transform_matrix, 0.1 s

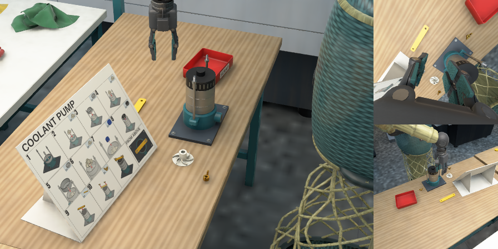R 658 -51 252, 0 -1 -100, -94 -34 0, 47. Camera 122 1357 1131, 25 -75 -61, -95 -31 0
matrix: 0.343 -0.939 0.003 0.658 -0.939 -0.343 -0.006 -0.051 0.006 -0.001 -1.000 0.252; gripper: 0.047

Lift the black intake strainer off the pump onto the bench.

matrix: 0.419 -0.908 -0.004 0.607 -0.908 -0.419 -0.008 -0.055 0.005 0.007 -1.000 0.257
